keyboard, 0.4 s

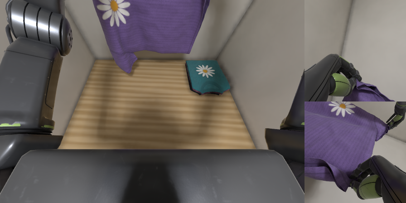R 224 -18 628, 1 34 94, -100 -4 2, 0, tips 17 47 121, 23 60 126, 3 54 124, -12 51 122, -27 53 109. L -215 -140 629, 0 25 97, 68 71 -19, 0, tips 11 -56 117, 23 -54 124, 2 -61 127, -12 -52 122, -28 -53 109. Base. Head 0 60. Camera 644, 0 87 50, 100 0 0

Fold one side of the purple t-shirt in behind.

R> f5 w6 L> f5 w18
